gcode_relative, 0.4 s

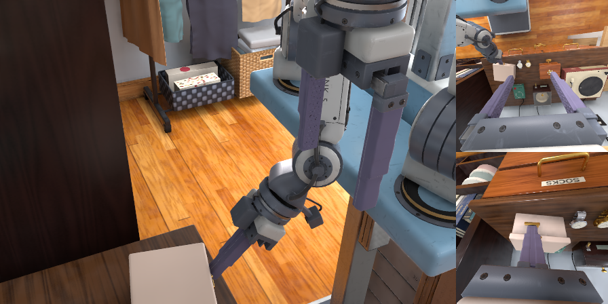R 581 69 61, 57 -13 -81, 22 97 0, 0. L 545 272 400, 0 0 -100, 0 100 0, 80. Camera 774 558 673, -32 -74 -59, -92 40 0

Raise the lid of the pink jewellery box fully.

T1 G91 G1 X14.0 Y-3.4 Z44.0 A-0.2 B-2.6 C0.1 S0.0
